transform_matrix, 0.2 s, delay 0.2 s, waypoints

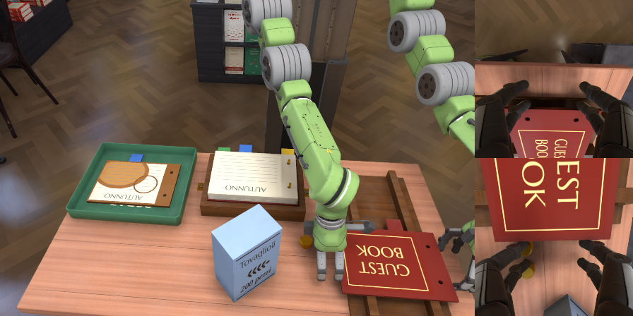R 650 41 876, 0 12 -99, 100 4 0, 80, tips 18 -48 146, 18 48 147, -18 48 147, -18 -48 147. L 639 335 877, 0 -12 -99, 100 4 0, 79, tips 18 48 146, 18 -48 146, -18 -48 147, -18 48 147. Base. Camera 1095 -113 1609, -71 -9 -69, -12 99 0
right matrix: -0.041 0.999 -0.002 0.650 0.992 0.041 0.122 0.041 0.122 0.003 -0.993 0.876; gripper: 0.080; thumb: 0.018 -0.048 0.146; index: 0.018 0.048 0.147; middle: -0.018 0.048 0.147; ring: -0.018 -0.048 0.147
left matrix: -0.041 0.999 0.003 0.639 0.992 0.041 -0.119 0.335 -0.119 -0.002 -0.993 0.877; gripper: 0.079; thumb: 0.018 0.048 0.146; index: 0.018 -0.048 0.146; middle: -0.018 -0.048 0.147; ring: -0.018 0.048 0.147
base: 0.000 0.000 0.000

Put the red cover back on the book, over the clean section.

right matrix: -0.042 0.999 -0.002 0.649 0.991 0.042 0.125 0.044 0.125 0.003 -0.992 0.876; thumb: 0.019 -0.048 0.147; ring: -0.018 -0.049 0.147
left matrix: -0.032 0.999 0.007 0.640 0.993 0.033 -0.116 0.329 -0.116 0.004 -0.993 0.877; middle: -0.018 -0.049 0.147; ring: -0.018 0.048 0.146
